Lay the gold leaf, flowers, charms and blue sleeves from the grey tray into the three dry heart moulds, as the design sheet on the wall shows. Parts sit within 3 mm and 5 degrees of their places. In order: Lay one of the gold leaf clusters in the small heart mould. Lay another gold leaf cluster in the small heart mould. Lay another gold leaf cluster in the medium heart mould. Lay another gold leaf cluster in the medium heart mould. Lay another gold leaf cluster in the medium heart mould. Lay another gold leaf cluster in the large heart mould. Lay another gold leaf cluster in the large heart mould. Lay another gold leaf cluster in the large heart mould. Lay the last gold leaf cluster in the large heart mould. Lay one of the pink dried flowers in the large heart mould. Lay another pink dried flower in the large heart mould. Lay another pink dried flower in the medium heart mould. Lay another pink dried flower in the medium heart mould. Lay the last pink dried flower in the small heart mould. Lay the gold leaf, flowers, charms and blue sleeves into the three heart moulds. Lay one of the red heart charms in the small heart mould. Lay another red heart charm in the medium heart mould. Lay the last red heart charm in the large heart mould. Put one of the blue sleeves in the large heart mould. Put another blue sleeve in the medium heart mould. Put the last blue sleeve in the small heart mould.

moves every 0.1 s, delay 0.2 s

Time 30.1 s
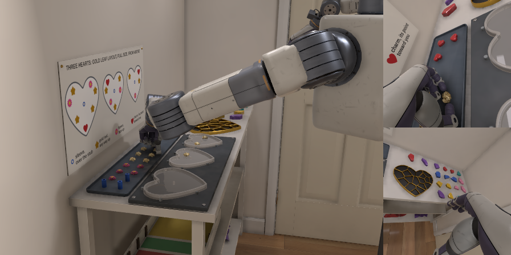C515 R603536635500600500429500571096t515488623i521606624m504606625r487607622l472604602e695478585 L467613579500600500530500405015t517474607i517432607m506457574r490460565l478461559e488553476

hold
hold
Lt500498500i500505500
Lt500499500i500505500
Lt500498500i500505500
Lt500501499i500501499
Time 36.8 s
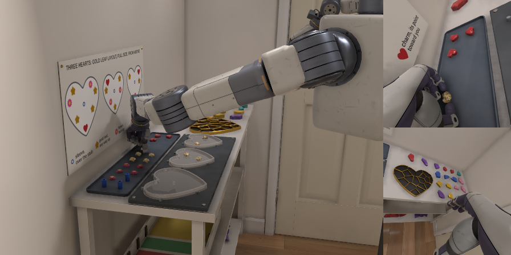C515 R603536635500600500429500571096t515488623i521606624m504606625r487607622l472604602e695478585 L456613582500600500530500405015t518474607i517433607m506457574r491460566l478461559e490551483

hold
hold
Lt500498500i500505500
hold
Lt500503500i499500500
Lt500501499i500500499m500500499r499500498l501500499
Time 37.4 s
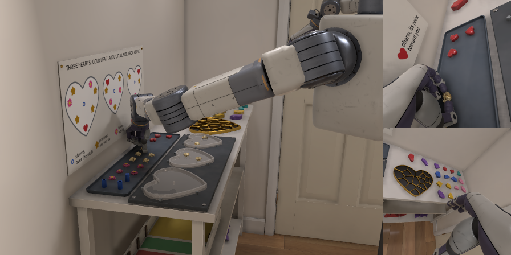C515 R603536635500600500429500571096t515488623i521606624m504606625r487607622l472604602e695478585 L455613582500600500530500405008t518470606i518437607m506457574r491460566l478461559e490551483

L500497500t500499499i500501499m500500498l501500498
L500492500500499500500i500502500m500500497r500500497
L501484500501497500500l500499498
L503480497500493500500
L511479490500488500500m500500499r500499499e489490481
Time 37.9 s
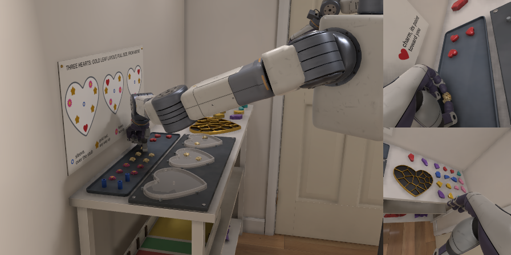C515 R602536636500600500429500571096t515488623i521606624m504606625r487607622l472604602e695478585 L456612582500600500530500405008t517470606i518438607m506457572r490460564l479461558e490550483

L518481482500484500500
L526487474500482500500
L531494470500481499500
L534499468500481499500
L534500468499481499500
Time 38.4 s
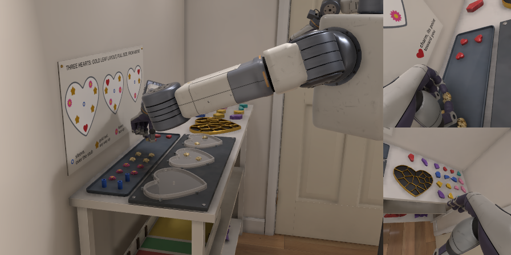C515 R603536635500600500429500570096t515488623i521606624m504606625r487607622l472604602e695478585 L463602575499600500551500414007t517470606i518438608m507457570r490459563l479460556e485547471

L534501467499481499500e500507482
L534501468499481500500e501507486
L534502468499481500500e503509490
L532503470499481499500e504510494
L528505474499481499500
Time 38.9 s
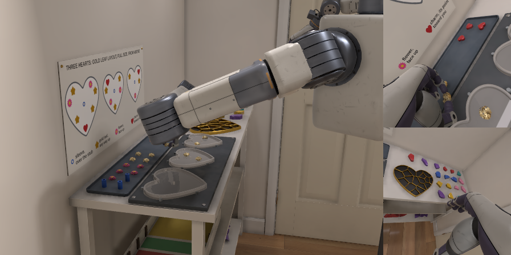C515 R603536635500600500429500570096t515488623i521606624m504606625r487607622l472604602e695478585 L481602558500600501577501437007t517470606i518439608m507457570r490459563l479460556e484551459

L523507479499481499500
L517507485499485500500
L511506490499489500500
L505505495499494500500
L502502499
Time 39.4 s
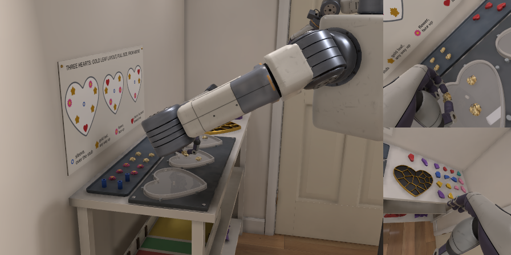C515 R603536635500600500429500571096t515488623i521606624m504606625r487607622l472604602e695478585 L494604545500600501594501465007t517470606i518439608m507457570r490459563l479460556e487558458

hold
L500500500
L500501500
L500506500
L500512500499500499500
